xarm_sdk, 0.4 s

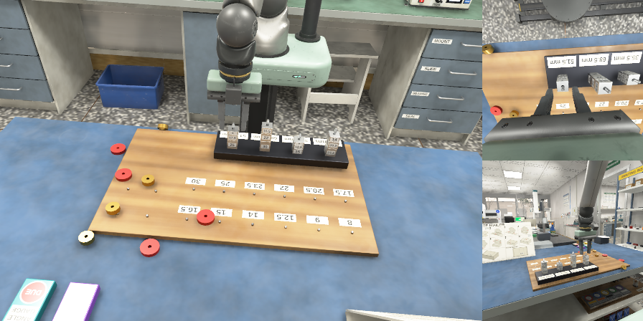R 508 -66 106, 1 0 -100, -2 100 0, 38. Base. Camera 1186 -27 579, -76 -2 -65, -6 100 5
arm.set_servo_cartesian([507.6, -66.2, 106.0, -179.8, 0.5, -178.6])
arm.set_gripper_position(290)
base.move(0.0, 0.0, 0.0)

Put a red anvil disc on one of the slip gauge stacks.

arm.set_servo_cartesian([578.3, -78.7, 105.9, -180.0, 0.0, -165.5])
arm.set_gripper_position(391)
base.move(0.0, 0.1, 0.0)
